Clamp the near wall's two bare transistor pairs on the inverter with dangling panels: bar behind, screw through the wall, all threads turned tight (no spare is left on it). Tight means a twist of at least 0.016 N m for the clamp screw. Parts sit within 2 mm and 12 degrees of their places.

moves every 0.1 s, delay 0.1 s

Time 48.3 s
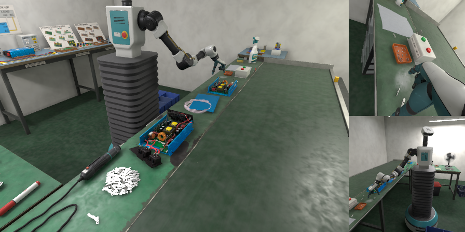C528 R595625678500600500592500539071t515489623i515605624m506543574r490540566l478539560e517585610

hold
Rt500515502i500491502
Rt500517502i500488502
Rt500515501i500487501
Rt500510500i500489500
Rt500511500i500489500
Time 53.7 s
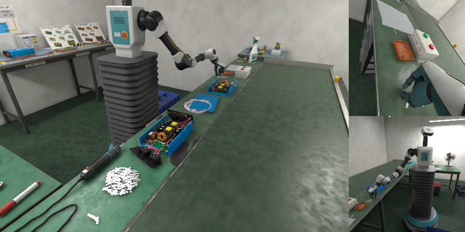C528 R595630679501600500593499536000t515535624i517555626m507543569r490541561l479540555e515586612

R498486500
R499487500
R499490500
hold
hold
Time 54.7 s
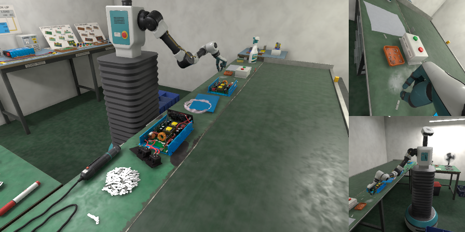C528 R598617678499600499597501524000t515535624i517555626m507543569r490541561l479540555e519583614

R509466496499520502500
R508471495499520502500
R507481496498519501500
R506491496498519501500
R505497496498519500500
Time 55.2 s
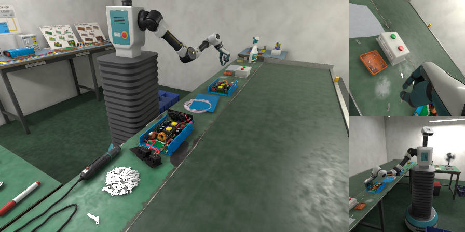C528 R603605676495600498599505491000t515535624i517555626m507543569r490541561l479540555e523577624

R504499496498519500500
R502498496498519499500
R501498496499519499500
R500497496499519499500
R499495496498519498500
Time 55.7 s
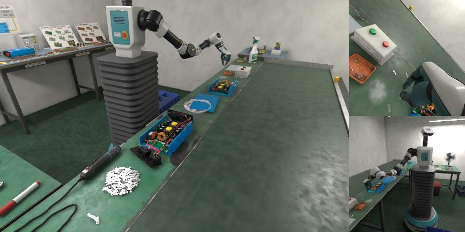C528 R605605674495600497591504458000t515535624i517555626m507543569r490541561l479540555e523572634

R498489496498519498500
R497483497498518498500
R498485497498512499500
hold
hold
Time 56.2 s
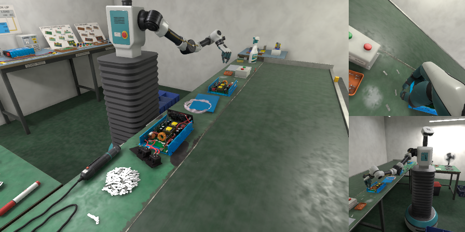C528 R605600673496600496576500435000t515535624i517555626m507543569r490541561l479540555e523566642

hold
hold
B500500498
B499501493
B499502486
B498503479
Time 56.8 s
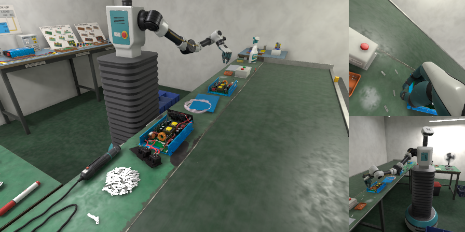C528 R605601670496600495575500434000t515535624i517555626m507543569r490541561l479540555e524565641

B497503472
B496504465
B496505458
B496506451
R498498500500500499500 B495507445
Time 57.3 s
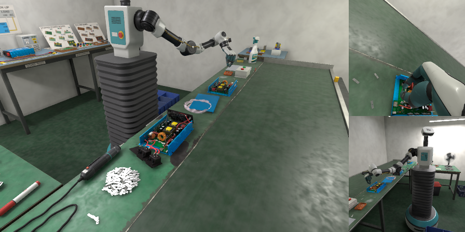C528 R608600645495600496566500425000t515535624i517555626m507543569r490541561l479540555e523566629

B494508440
B494509436
R498497500 B494509431
B493509427
B493510424
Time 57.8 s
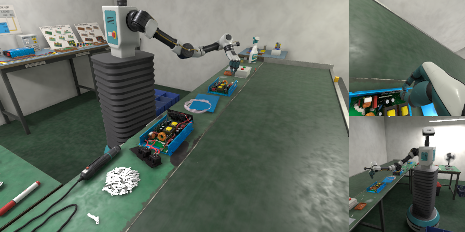C528 R603600599495600497546500411000t515535624i517555626m507543569r490541561l479540555e517566605

B493510422
B493510418
B493511419
B492511417
B492510418
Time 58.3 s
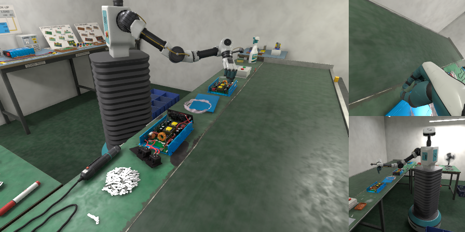C528 R582600544494600499517500401000t515535624i517555626m507543569r490541561l479540555e502566576

B493510419
B493511420
B493511422
B493510425
B494509428
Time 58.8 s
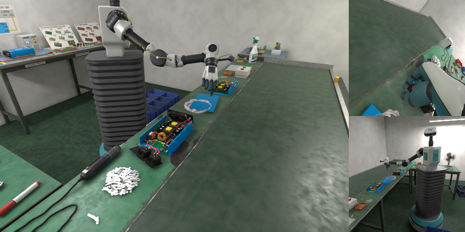C528 R545600499494600501486500401000t515535624i517555626m507543569r490541561l479540555e478566553

B494508432
B494508436
B494508441
B495507447
B496506452
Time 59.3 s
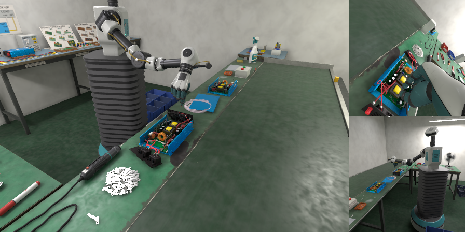C528 R506600472495600502462500407000t515535624i517555626m507543569r490541561l479540555e454566541

B496505458
B497504465
B498503473
R499498501 B498503480
B498502487
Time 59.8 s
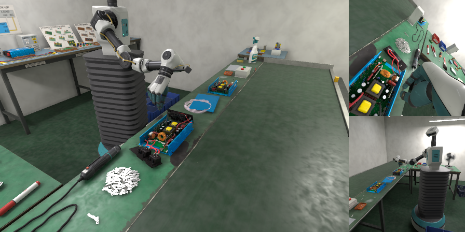C528 R482600461495600503450500414000t515535624i517555626m507543569r490541561l479540555e439566536

B499501494
hold
hold
hold
hold
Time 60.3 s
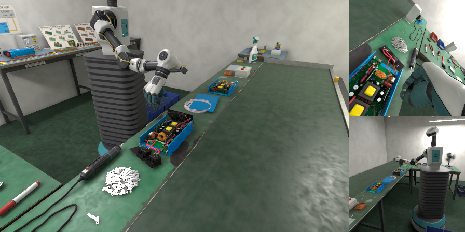C528 R479600460495600503448500414000t515535624i517555626m507543569r490541561l479540555e436566536

hold
R498507502
R498516501
R498521501
R498520501500501499500
R498520501
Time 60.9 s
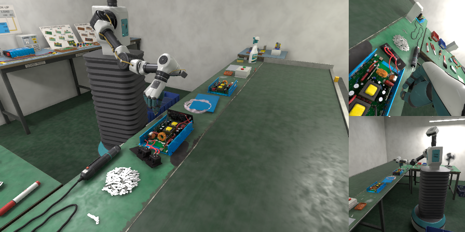C528 R479606460495600503448500414000t515535624i517555626m507543569r490541561l479540555e436567537

R498521501
R498521501
R497520502
R498513501
R499506501
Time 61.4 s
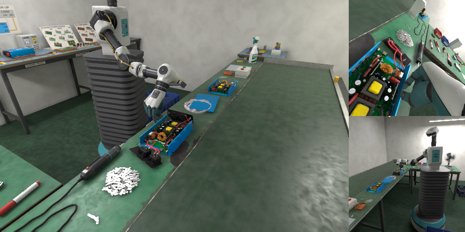C528 R478617460496600503448500415000t515535624i517555626m507543569r490541561l479540555e436568538

R499502501
R499502502
R499502502
R499502502
R499502501
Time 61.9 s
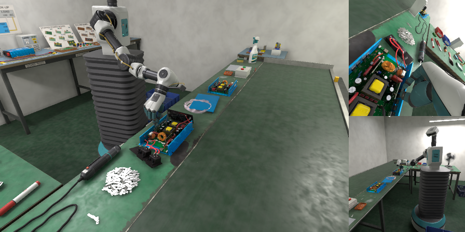C528 R478621460496600503448500415000t515535624i517555626m507543569r490541561l479540555e436569538

R499502501500501500500
hold
hold
R499498502
hold
hold
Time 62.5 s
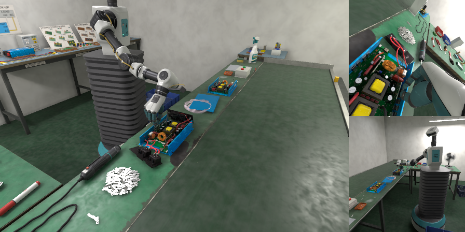C528 R478622460496600503447500415000t515535624i517555626m507543569r490541561l479540555e437568538

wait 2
R499499501
R499500501
R499501501
R498501502
R498501502499499500500
hold
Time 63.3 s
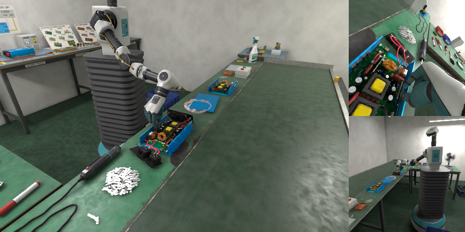C528 R478624460496600503447500415000t515535624i517555626m507543569r490541561l479540555e437568538

R499500501
R499500501
R499500502
R499499502
R499499502
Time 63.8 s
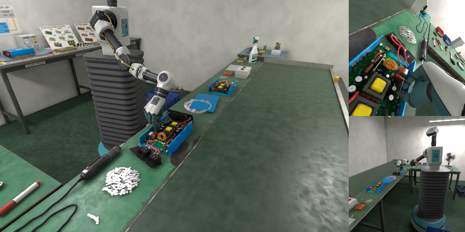C528 R478625460496600502448500415000t515535624i517555626m507543569r490541561l479540555e437569539

R499500501
hold
R499499502
R498500502
hold
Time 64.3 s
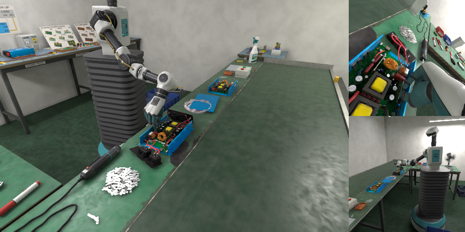C528 R478625460496600502448500415000t515535624i517555626m507543569r490541561l479540555e437569539

R499500501
hold
R499499502
R499500502
hold
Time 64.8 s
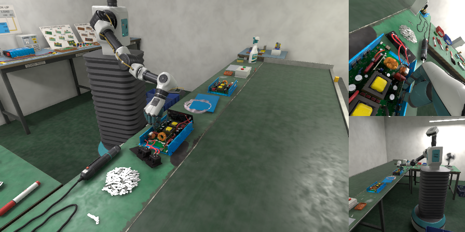C528 R478626460496600502448500415000t514535624i516555626m507543569r490541561l479540555e437569539

R499499501
hold
hold
hold
Rt501504499i500496499
Rt501502499i500499499m500500502r500500502l500500501
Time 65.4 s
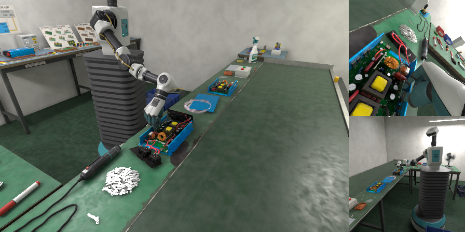C528 R478627460496600502448500415000t514535624i516555626m507543569r490541561l479540555e437569539

Rt501500500i500502500m500501503r500500503l501498503
Ri500503500m500501504r500501503l500499504
Ri499503500r500500502
Rt501500500i499503500r500500502
R499496501m500499501
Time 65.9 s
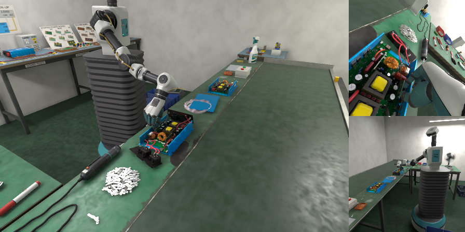C528 R478627460496600502448500415001t514535624i516558625m507544573r490542564l479539559e437569539

R499493502i500501500r500499501
R499490502
R499489502i500499500
R499486501
R499481501
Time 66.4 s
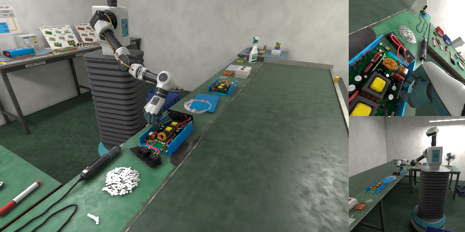C528 R478624460496600502448500415002t515535624i516559625m507544574r490540566l478539559e436569539

R499477501
R499476502
R499480502
hold
hold
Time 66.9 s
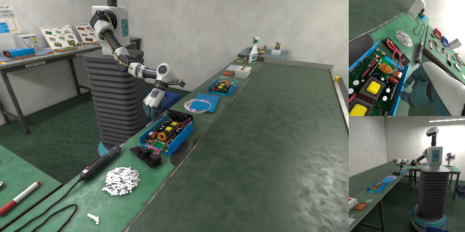C528 R478615460496600502448499415001t515535624i516559625m507543574r490540566l478539559e434570538

R499498501
hold
Ri500501500
Rt499495501i499507501
Rt499481503i498522503
Rt500465501i499536500
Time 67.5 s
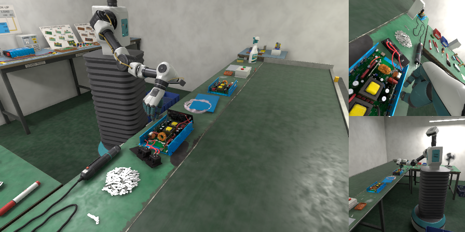C528 R478614460496600502448500415007t515532625i515563626m507543574r490540566l478539559e434569537

Rt501461498i500537497
Rt501472496i501524496
hold
hold
hold
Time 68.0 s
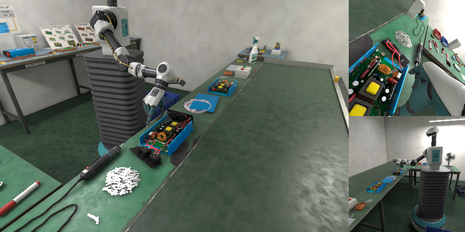C528 R478614460496600502448500415071t515489623i515604624m507543574r490540566l478539559e434569537

R492491495500498500500t500505501i500495501
R484484488501496500500t500511501i500488501
R478480484501495499500t500514501i500489501
R478481484501494499500t500512497i500493498
R472485479500492499500t500511491i500492489
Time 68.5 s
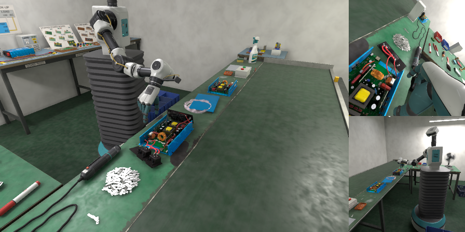C528 R472609455496600503452501412051t515501624i515591626m507543574r490540566l478539559e429570534

R467489475500489500500t500512483i500489483
R464494473500487500500t500509486i501490485
R465496473499487500500t501511491i502490492
R467497475498486500500t501510497i501490498
R470497477498485501500t501511499i501488500
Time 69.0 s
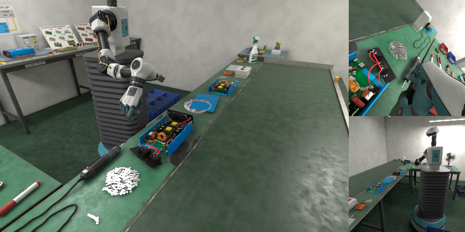C528 R456606441495600502471500404024t516519607i517574608m507543574r490540566l478539559e412570524

R473498480498484501500t501508500i502488500
R476498481497484501500t501505500i502489500
R479498484497483502500t501503500i501495500
R483497486497483502500t500506500i500497500
R486497489497482503500
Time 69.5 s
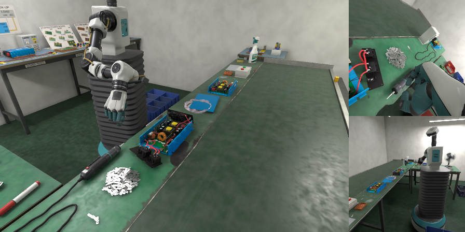C528 R444606431493600496499496400006t518530607i519559608m507543574r490540566l478539559e393566517

R490497492497483503500t499498499i500496499m500500499r500500499l501500499
R494497496498489502500t500499500i500499500m500500501r500500501l501500500
Rt500503500r500500501
R500498501t500504500
Rt500500499
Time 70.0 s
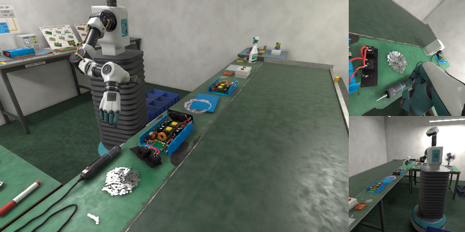C528 R440606427490599491518493402001t517534607i519557608m507543574r490540566l479539559e383561515

Rt500500499i500498499m500500498r500500498l500500499
Ri500499500m499500500r500500499l500499500 B500500501
Rt500502499i500498499m500500498r500500498l500500499 B501499505
Rt500502500i500501500m500500501r500500501l500500501 B501498511
Rt500502501 B502497518
Rt500501501 B503497524
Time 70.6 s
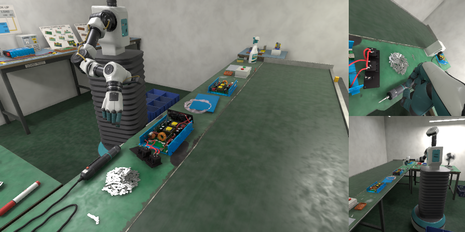C528 R444606428491599491520493402000t517536605i519556607m507543573r490540565l479539559e385561514

B503496530
B504495535
B505494540
B506493546
B506493551
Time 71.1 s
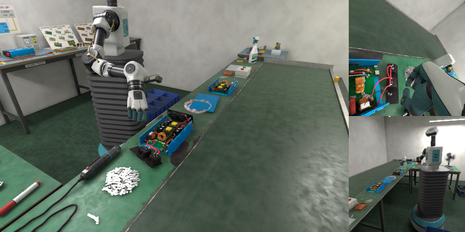C528 R470606432492599490531493405000t518537606i519557608m506543574r490540566l479539560e401561511

B506492556
B507491561
B508491565
B508490568
B509490571
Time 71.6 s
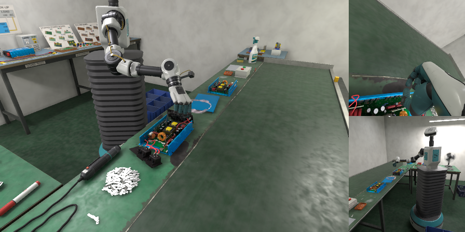C528 R514606448494599489551493414000t518537606i519557608m506543574r490540566l479539560e430561509

B509489575
B509489577
B510489580
B510489581
B510488583
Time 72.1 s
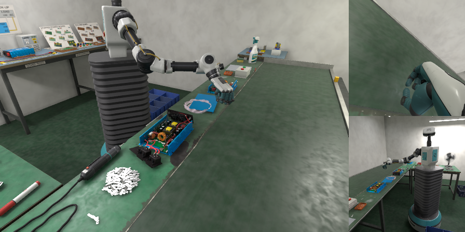C528 R566606482498599488574493433000t518537606i519557608m506543574r490540566l479539560e467561517

B511488584
B511488583
B510488583
B510489584
B510489584
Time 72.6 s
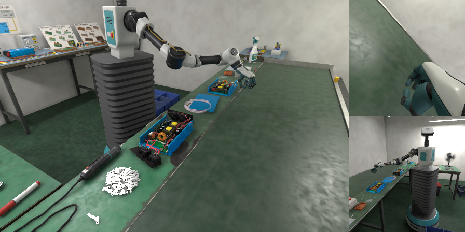C528 R609606536502599487591493459000t518537606i519557608m506543574r490540566l479539560e504561538

B510488582
B510488579
B510489578
B509490575
B508490571
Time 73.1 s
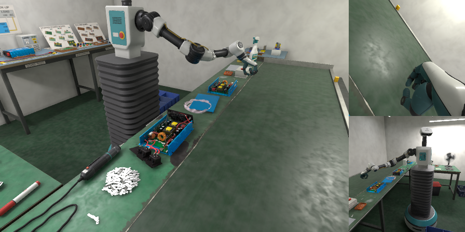C528 R632606599505599489599493490000t518537606i519557608m506543574r490540566l479539560e532561569

B508490569
B508491565
B508491561
B507492556
B506493552
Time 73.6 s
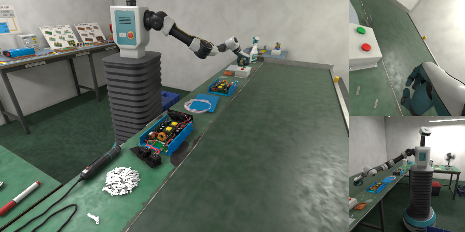C528 R635606654508599490599493515000t518537606i519557608m506543574r490540566l479539560e547561599

B505493548
B505494541
B504495536
B503496531
B503496525
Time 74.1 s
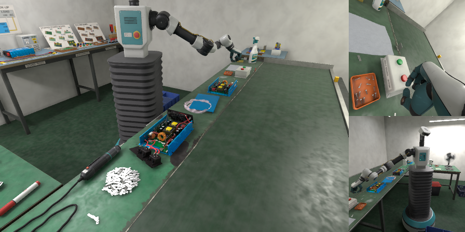C528 R630606691510599492594493532000t518537606i519557608m506543574r490540566l479539560e552561621

B503497519
B502498513
B500499507
hold
hold
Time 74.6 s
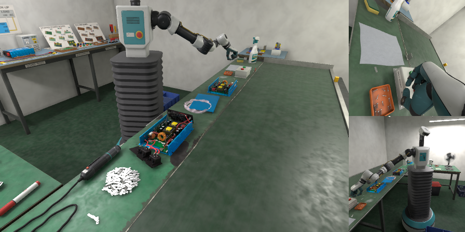C528 R626606705510599492592493538000t518537606i519557608m506543574r490540566l479539560e553561630

hold
hold
hold
R497514498500504502500
R495530496500507504500
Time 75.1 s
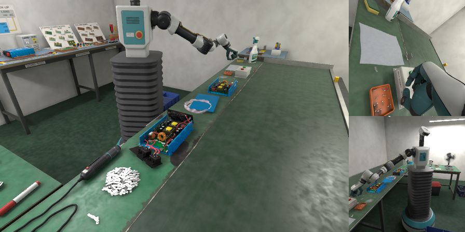C528 R626606704510599493592493538000t518537606i519557608m506543574r490540566l479539560e553561630

R493540495499509505500
R493539495499509504500
R493539495500509504500
R494537495500508504500
R495527496500506503500
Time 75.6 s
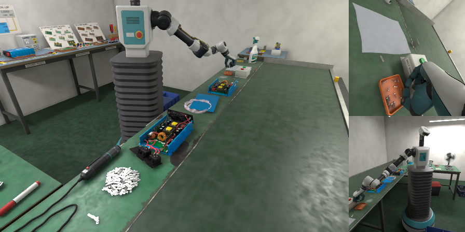C528 R624624702502600491597501525000t518537606i519557608m506543574r490540566l479539560e546569638

R497516498
R498509499
R499508499
R498504499
hold
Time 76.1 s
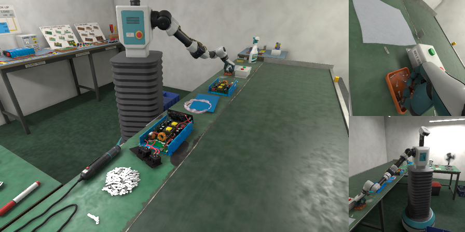C528 R623635702498600491598504520000t518537606i519557608m506543574r490540566l479539560e542572644

hold
hold
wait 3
R500497498
hold
hold
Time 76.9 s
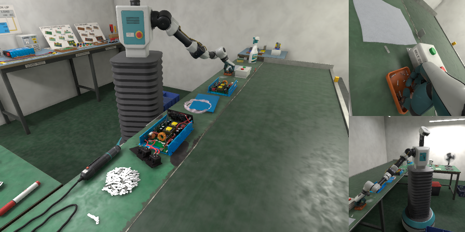C528 R623635701498600491598503520000t518537606i519557608m506543574r490540566l479539560e542572644

hold
hold
hold
R498498499
R497498499
hold
R498497499
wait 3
R499498499
R499499499
R498500499
